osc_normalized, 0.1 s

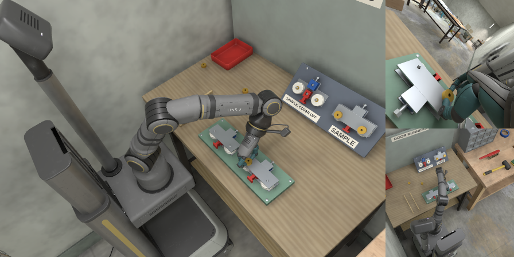R 316 -259 43, 0 -1 -100, -100 -7 0, 10, tips 15 24 90, 14 55 92, 5 38 52. Base. Camera -17 -661 891, 25 59 -77, 80 -57 -17

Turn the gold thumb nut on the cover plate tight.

[0.001, 0.000, 0.006, 0.000, -0.001, 0.056, 0.82, -0.012, -0.038, 0.013, 0.000, 0.037, 0.012, 0.000, 0.000, 0.000, 0.000, 0.000, 0.000]
